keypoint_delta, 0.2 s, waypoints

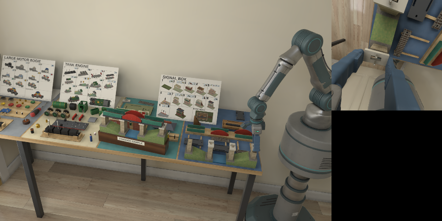R 549 969 1299, 18 98 2, 16 -5 99, 56. Base. Camera 1102, 3 52 86, 100 -5 0

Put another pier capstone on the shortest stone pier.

R500502501502499509499500490
